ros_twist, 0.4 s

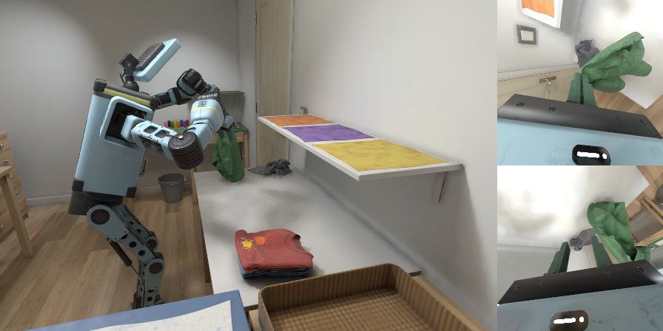R 438 -257 302, 40 36 -84, -50 86 13, 41. L 507 -42 409, 70 -12 -70, -69 12 -71, 2. Base. Camera -20 -1428 598, 41 85 -33, 90 -44 -1

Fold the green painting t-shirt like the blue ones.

right_twist: {linear: {x: 0.007, y: 0.000, z: -0.014}, angular: {x: 0.20, y: 0.20, z: -0.23}}
right_gripper: {position: 0.041}
left_twist: {linear: {x: 0.000, y: 0.000, z: 0.000}, angular: {x: 0.00, y: 0.00, z: 0.00}}
left_gripper: {position: 0.004}
cmd_vel: {linear: {x: 0.000, y: 0.000}, angular: {z: 0.000}}
